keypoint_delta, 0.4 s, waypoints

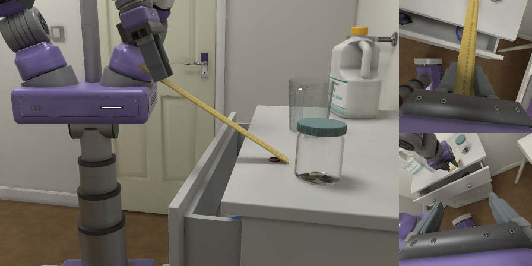R -347 -46 723, 77 63 -3, -27 28 -92, 94. L -73 76 742, 35 93 -5, -14 0 -99, 36. Camera 246, 0 26 97, 100 0 0

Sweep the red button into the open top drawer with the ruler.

R500500500 L437494509497502537486502465
